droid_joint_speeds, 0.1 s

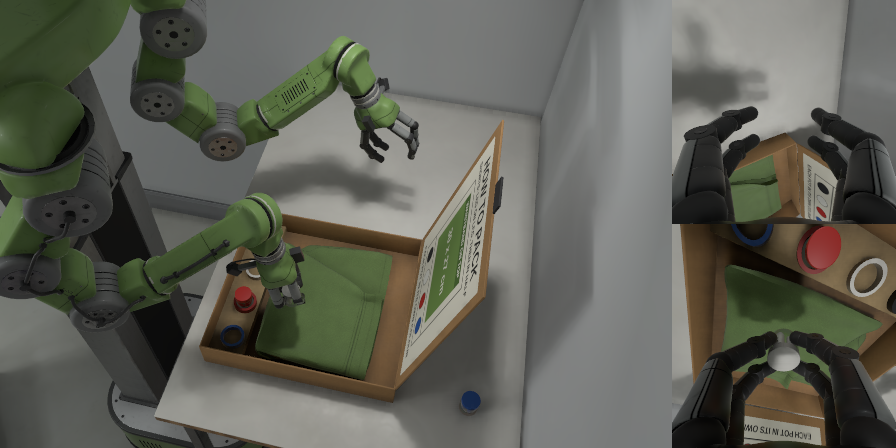R joints -31 -39 49 107 128 135 47, 336 -54 119, 18 7 -98, -39 92 -1, 13, tips 19 -15 146, 18 14 146, -18 14 146, -18 -15 146. L joints 21 -22 47 102 146 126 -68, 483 308 191, 47 0 -88, 88 -11 47, 59, tips 19 38 147, 18 -37 146, -18 -37 147, -18 37 147. Torso joints 743. Base. Camera 575 -666 1220, -14 58 -80, 97 23 0

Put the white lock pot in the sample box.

[-0.74, 0.01, -0.09, 0.08, -0.42, 0.17, 0.94, 1.00, 0.000, 0.000, 0.000, 0.000, 0.000, 0.000, 0.000, 0.000, 0.000, 0.000, 0.000, 0.000, 0.00, 0.00, 0.00, 0.00, 0.00, 0.00, 0.00, 0.54, 0.000, 0.000, 0.000, 0.000, 0.000, 0.000, 0.000, 0.000, 0.000, 0.000, 0.000, 0.000, 0.000, 0.000, 0.000, 0.00]
